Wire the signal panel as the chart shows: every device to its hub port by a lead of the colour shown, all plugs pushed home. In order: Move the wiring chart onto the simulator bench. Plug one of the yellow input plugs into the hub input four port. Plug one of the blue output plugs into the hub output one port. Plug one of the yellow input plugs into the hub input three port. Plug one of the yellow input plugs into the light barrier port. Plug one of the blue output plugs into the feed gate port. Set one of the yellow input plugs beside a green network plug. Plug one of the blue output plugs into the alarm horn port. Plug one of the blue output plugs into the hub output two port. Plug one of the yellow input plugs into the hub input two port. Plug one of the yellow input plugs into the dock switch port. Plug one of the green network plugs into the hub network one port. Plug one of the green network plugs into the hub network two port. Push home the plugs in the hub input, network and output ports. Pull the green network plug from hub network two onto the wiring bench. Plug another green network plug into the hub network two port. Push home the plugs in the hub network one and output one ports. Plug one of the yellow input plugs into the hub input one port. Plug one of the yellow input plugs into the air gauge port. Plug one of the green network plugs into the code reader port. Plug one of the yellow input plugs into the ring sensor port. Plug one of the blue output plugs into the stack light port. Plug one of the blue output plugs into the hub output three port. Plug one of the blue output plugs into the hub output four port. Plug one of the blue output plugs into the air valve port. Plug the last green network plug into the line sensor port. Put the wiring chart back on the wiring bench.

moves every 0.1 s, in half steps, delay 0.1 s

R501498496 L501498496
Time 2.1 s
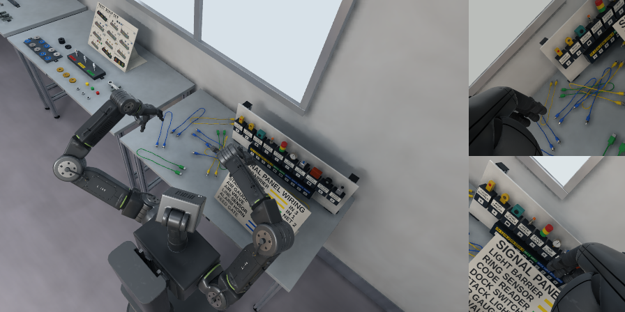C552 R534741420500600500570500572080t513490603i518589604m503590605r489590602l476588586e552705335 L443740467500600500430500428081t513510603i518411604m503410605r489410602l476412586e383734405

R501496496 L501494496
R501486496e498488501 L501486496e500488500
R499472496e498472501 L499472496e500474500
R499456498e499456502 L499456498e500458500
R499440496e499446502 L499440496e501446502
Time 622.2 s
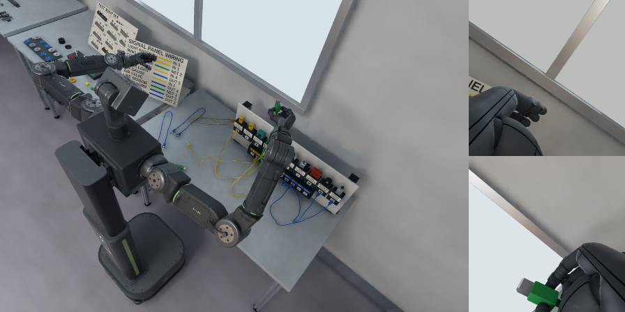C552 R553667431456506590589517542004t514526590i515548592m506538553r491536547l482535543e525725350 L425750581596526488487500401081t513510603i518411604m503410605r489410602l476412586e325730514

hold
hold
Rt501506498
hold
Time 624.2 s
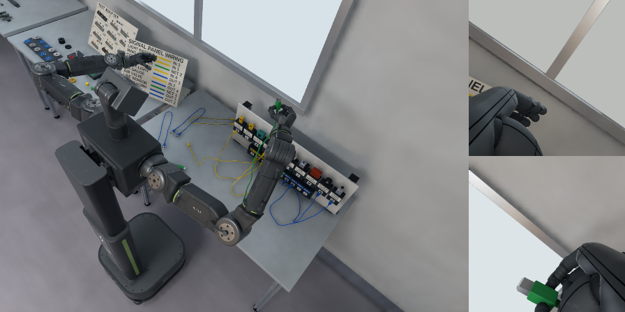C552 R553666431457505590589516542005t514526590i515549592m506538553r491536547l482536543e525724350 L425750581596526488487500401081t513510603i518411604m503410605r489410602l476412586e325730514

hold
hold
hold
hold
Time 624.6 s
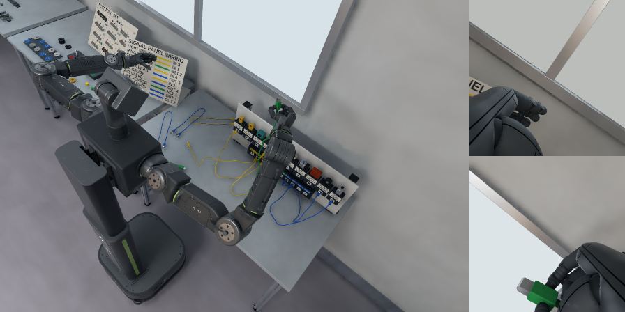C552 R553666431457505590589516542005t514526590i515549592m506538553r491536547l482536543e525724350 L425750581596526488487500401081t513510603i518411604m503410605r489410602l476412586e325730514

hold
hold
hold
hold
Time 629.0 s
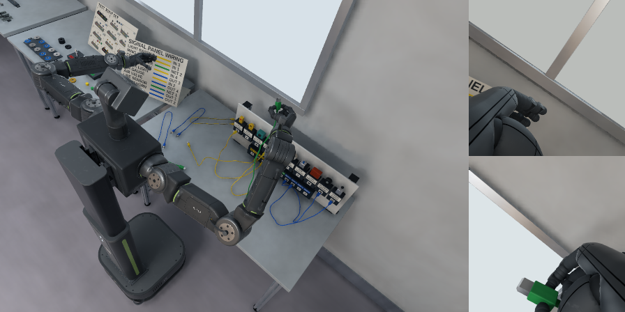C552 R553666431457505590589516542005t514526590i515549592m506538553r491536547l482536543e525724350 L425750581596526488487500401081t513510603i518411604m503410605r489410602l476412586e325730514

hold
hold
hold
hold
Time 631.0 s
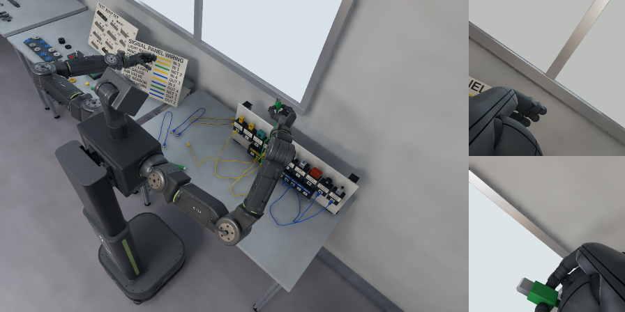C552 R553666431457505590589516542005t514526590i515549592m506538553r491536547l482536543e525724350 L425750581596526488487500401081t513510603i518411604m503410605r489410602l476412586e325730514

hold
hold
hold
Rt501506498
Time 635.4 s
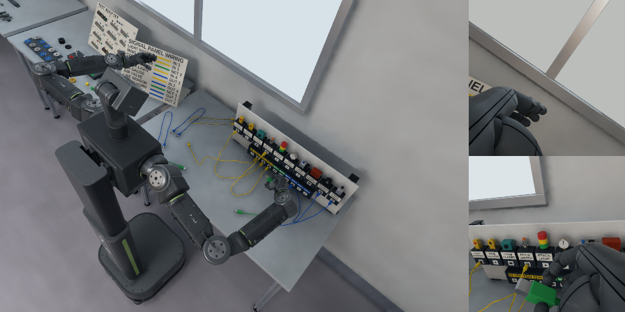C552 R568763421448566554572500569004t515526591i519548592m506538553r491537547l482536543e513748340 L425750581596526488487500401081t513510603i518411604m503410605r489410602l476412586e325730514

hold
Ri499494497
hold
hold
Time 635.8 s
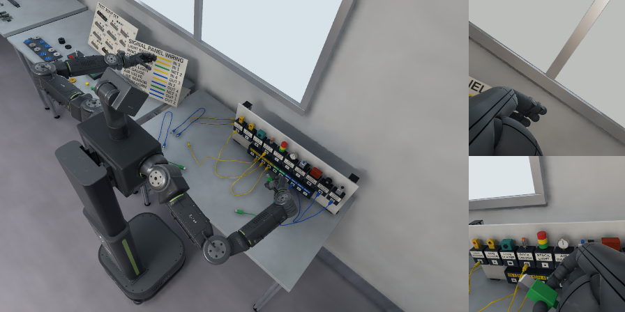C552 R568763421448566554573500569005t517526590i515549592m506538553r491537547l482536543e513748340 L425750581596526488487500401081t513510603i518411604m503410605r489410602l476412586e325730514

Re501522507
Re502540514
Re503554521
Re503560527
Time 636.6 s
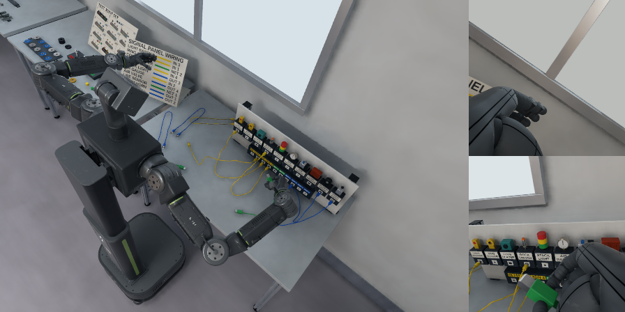C552 R568763421448566554573500569005t517526590i515549592m506538553r491537547l482536543e514760345 L425750581596526488487500401081t513510603i518411604m503410605r489410602l476412586e325730514

R563568522484506485500
R563574537482514483500t499507497
R547568555485528486500t499508497i501492496
R527556569489540491500t500510496i502491495
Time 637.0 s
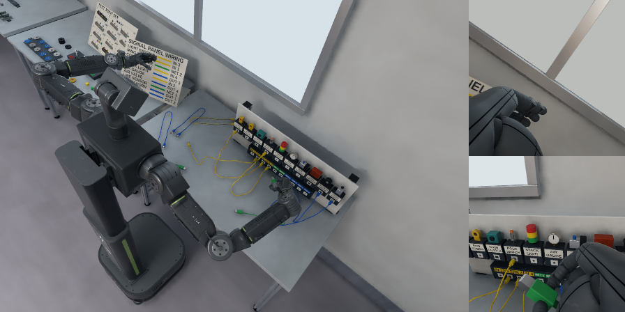C552 R576771424453572551574500568005t516526590i515549592m506538553r491537547l482536543e518761349 L425750581596526488487500401081t513510603i518411604m503410605r489410602l476412586e325730514

R513546583493548493500t500511495i502490494
R502542589497552494500t501512494i502489493
R499540595497554494500i503488493
R498540596499554496500
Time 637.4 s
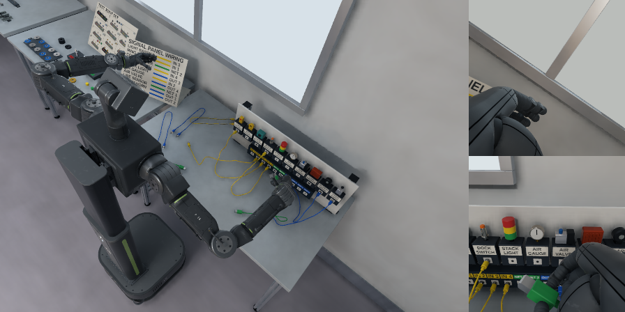C552 R580780435467577555587501550004t515526590i515549592m506538553r491537547l482536543e519760350 L425750581596526488487500401081t513510603i518411604m503410605r489410602l476412586e325730514

R498538596499554496500
R498538593499554496500t501512494
R498540591500554494500
R498542588499554496500
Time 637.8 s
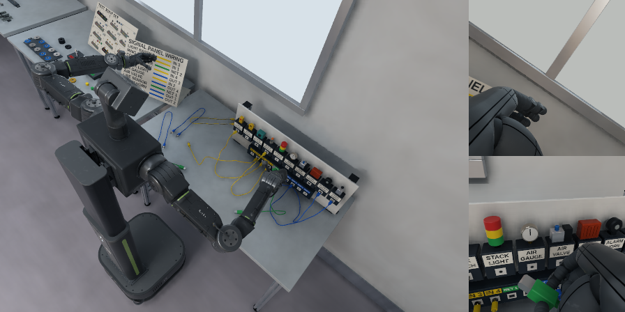C552 R581787450484579559597501524004t515526590i515548592m506538553r491537547l482536543e523760355 L425750581596526488487500401081t513510603i518411604m503410605r489410602l476412586e325730514

R497550578499554496500
R497558565497554497500
R496570547497554497500
R494582532497554497500e470576581
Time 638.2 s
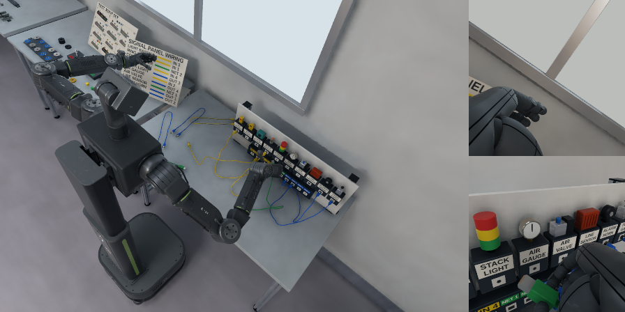C552 R582794462502580560600500497004t515526590i515548592m506538553r491537547l482536543e523774369 L425750581596526488487500401081t513510603i518411604m503410605r489410602l476412586e325730514

R493592517497556497500e464570573
R494600508496556498500e455570573
R493604504497556500500e449568575
R494606503496554501500
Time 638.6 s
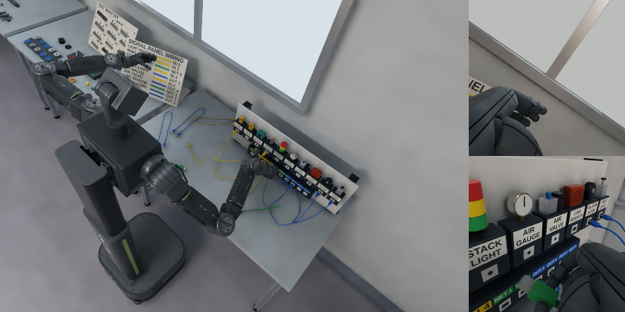C552 R582807466519581555595498469004t515526590i515548592m506538553r491537547l482536543e518785381 L425750581596526488487500401081t513510603i518411604m503410605r489410602l476412586e325730514

R496606501496554501500
R498604504496554501500
R505592512496546501500
R514576522497532500500
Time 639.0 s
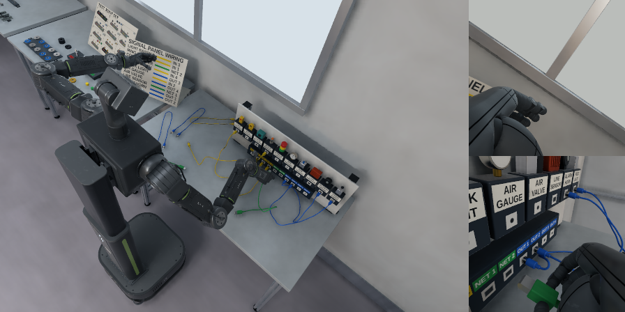C552 R582823466533582547583498444004t515526590i515548592m506538553r491537547l482536543e511793393 L425750581596526488487500401081t513510603i518411604m503410605r489410602l476412586e325730514

R524558532497520500500
R532544539
R533532537
R529522533
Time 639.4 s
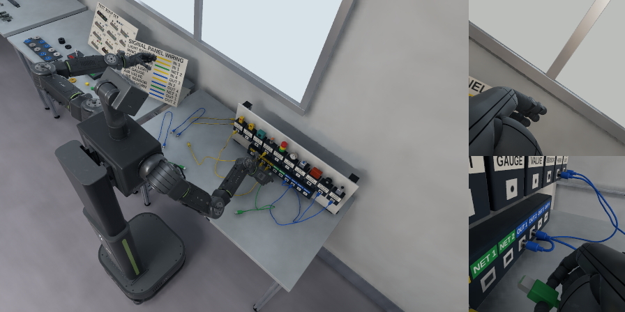C552 R586833471539583540574497433004t515526590i515548592m506538553r491537547l482536543e509794405 L425750581596526488487500401081t513510603i518411604m503410605r489410602l476412586e325730514

R522514521
hold
R504504502
Rt501509497i502491496
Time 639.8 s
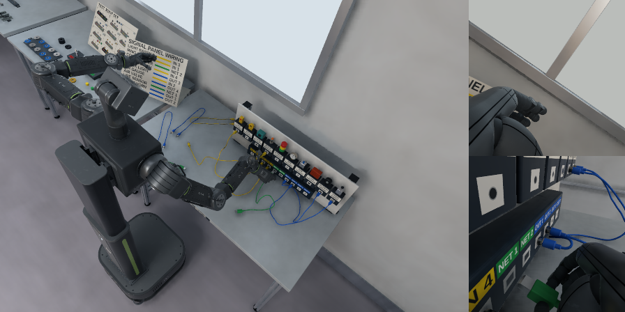C552 R590836475539583539574497433004t515526590i515548592m506538553r491537547l482536543e511792412 L425750581596526488487500401081t513510603i518411604m503410605r489410602l476412586e325730514

Rt500506498i501494497
hold
hold
Ri501493497
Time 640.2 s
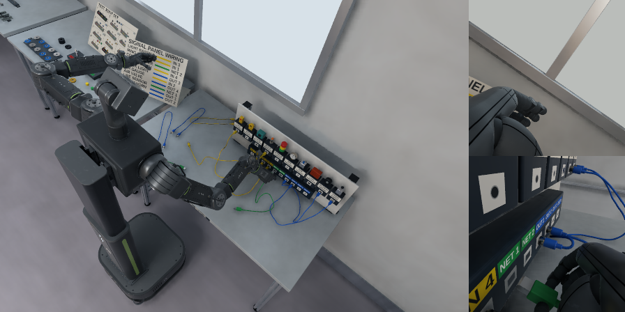C552 R590836475539583540574497433004t515526591i515549592m506538553r491537547l482536543e511792413 L425750581596526488487500401081t513510603i518411604m503410605r489410602l476412586e325730514

R500500497
R502502496
hold
hold
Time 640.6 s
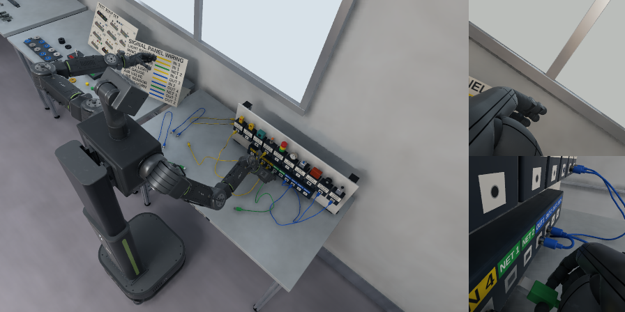C552 R590836475539583540574497433004t515526591i515549593m506538553r491537547l482536543e511792413 L425750581596526487487500401081t513510603i518411604m503410605r489410602l476412586e325730514

hold
R503498500
R505498503501498501500
R508498506
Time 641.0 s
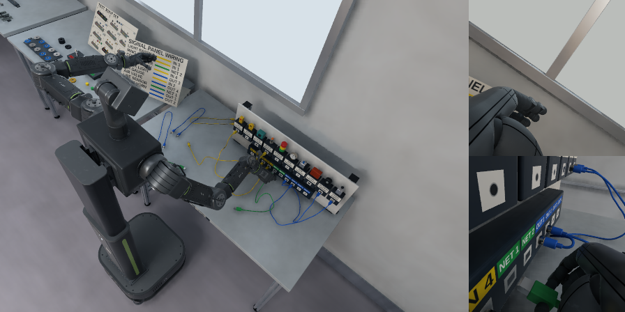C552 R590837475539583540574497433004t514526591i515549593m506538553r491537547l482536543e511792413 L425750581596526487487500401081t513510603i518411604m503410605r489410602l476412586e325730514

R510500508
R510500508
R510498508l500499500
hold
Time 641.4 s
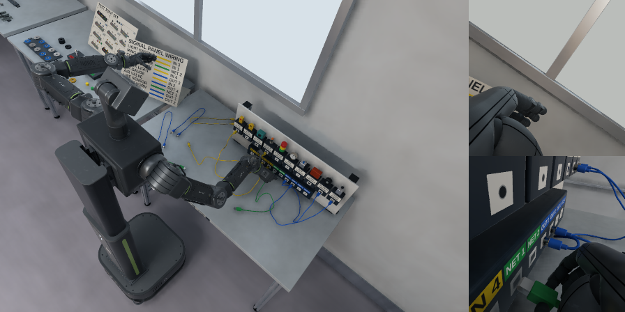C552 R591837477538583540574498433004t514526591i515549593m506538553r491537547l482536543e512791415 L425750581596526488487500401081t513510603i518411604m503410605r489410602l476412586e325730514

R503498503m500500501
hold
hold
Rt501508497i501492496
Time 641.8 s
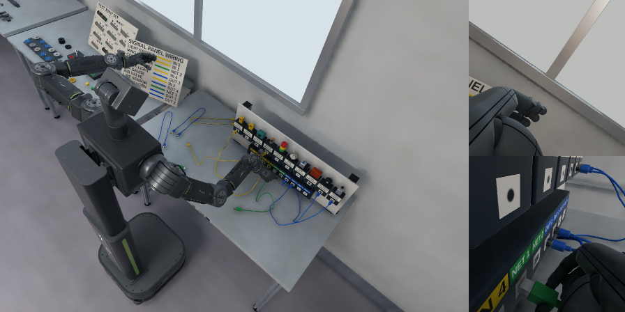C552 R592836477538583540574498433004t514526591i515549593m506538553r491537547l481535543e512790416 L425750581596526487487500401081t513510603i518411604m503410605r489410602l476412586e325730514

Ri502491495m500500499
Rt502510496i502490495
Rt502511495i502489493
R499494499i502488493
R497490500
R499484501t502511495
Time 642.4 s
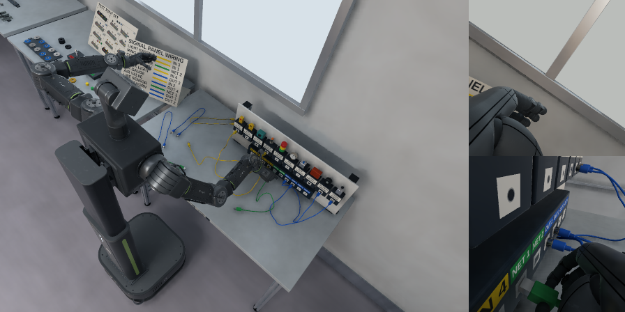C552 R592836477538583540574498433004t514527591i517549593m506538552r491537547l481535543e512790416 L425750581596526487487500401081t513510603i518411604m503410605r489410602l476412586e325730514

R497482503
R497482505
R496484504
hold
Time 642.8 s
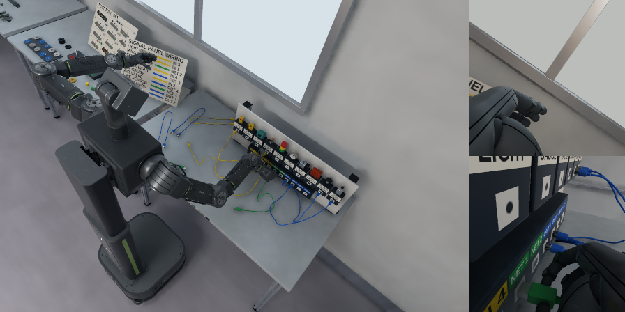C552 R592834477538583540574498433004t514527590i520549593m506538552r491537547l481535543e512790415 L425750581596526487487500401081t513510603i518411604m503410605r489410602l476412586e325730514

hold
hold
hold
hold
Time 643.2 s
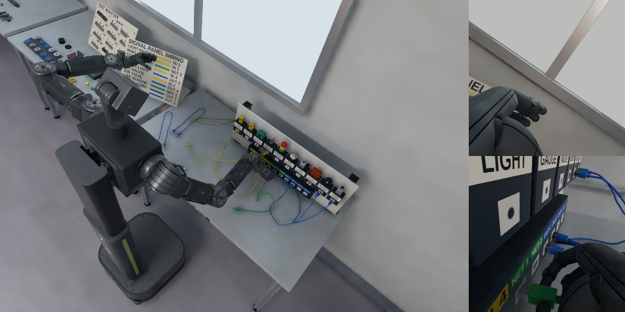C552 R592834477538583540574498433004t514527590i520550594m506538552r491537547l481535543e512790415 L425750581596526487487500401081t513510603i518411604m503410605r489410602l476412586e325730514

hold
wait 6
R494496505505508493500t503516491i499482487m500500501
R492498510508518490500t504521488i500479484
R492500510t504521487i501478483
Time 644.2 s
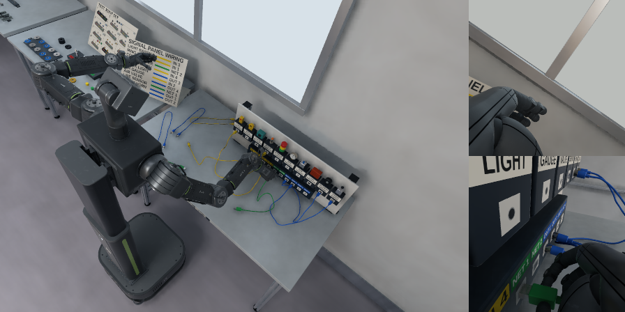C552 R592834478540582540573498432003t513527590i517550594m506538553r491537547l481535543e512790415 L425750581596526488487500401081t513510603i518411604m503410605r489410602l476412586e325730514

R497500511506512495500
R499502511i505477482m500500499
R502502514
R505502517500502500500
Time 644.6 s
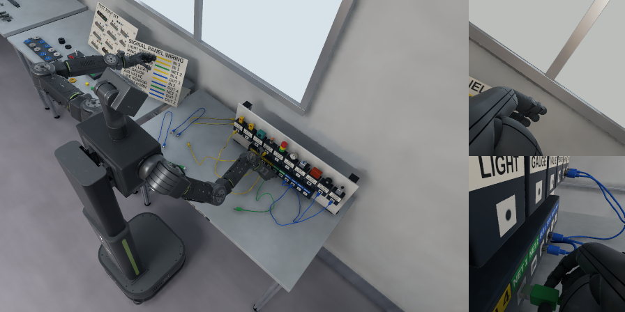C552 R592833478545580540568498427003t511528591i515550594m506538553r491537547l481535543e511790418 L425750581596526487487500401081t513510603i518411604m503410605r489410602l476412586e325730514

R508502517
R507500520
R506500519
R506498519
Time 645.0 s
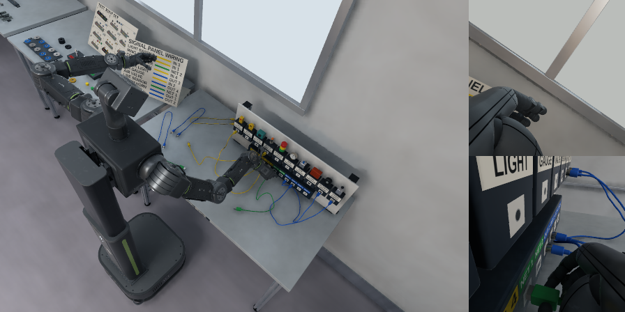C552 R593834479545580540568498427003t511528591i515550594m506538552r491537547l481535543e511789420 L425750581596526488487500401081t513510603i518411604m503410605r489410602l476412586e325730514

R506498519
hold
hold
hold
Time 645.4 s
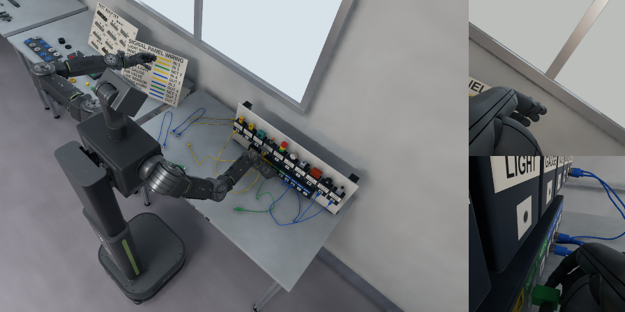C552 R594834480545580539568498427003t511529590i515551594m506538552r491537547l481535543e512788422 L425750581596526488487500401081t513510603i518411604m503410605r489410602l476412586e325730514

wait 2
R499498511t506519489i505478484m500500501r500499500
R500500508500500500500t505510495i503487491m500499504r500498502l501499503
R500500506t504499499i500500496m500499508r500498506l501498506
R500500503t504494501i500504497r500498507
